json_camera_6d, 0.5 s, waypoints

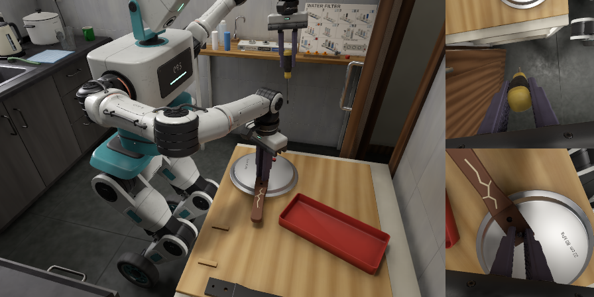R 126 82 938, 2 81 59, -58 -47 66, 15. L 234 -306 1070, 11 87 49, -96 -5 29, 29. Base. Camera 686, -3 -81 -59
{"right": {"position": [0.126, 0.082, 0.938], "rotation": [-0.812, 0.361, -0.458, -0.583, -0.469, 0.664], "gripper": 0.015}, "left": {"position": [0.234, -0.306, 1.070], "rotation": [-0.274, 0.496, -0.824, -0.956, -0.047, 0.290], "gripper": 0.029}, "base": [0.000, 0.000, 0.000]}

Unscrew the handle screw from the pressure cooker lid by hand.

{"right": {"position": [0.126, 0.082, 0.937], "rotation": [-0.996, -0.033, 0.086, 0.089, -0.592, 0.801], "gripper": 0.015}, "left": {"position": [0.233, -0.307, 1.070], "rotation": [-0.274, 0.496, -0.824, -0.956, -0.047, 0.290], "gripper": 0.000}, "base": [0.000, 0.000, 0.000]}
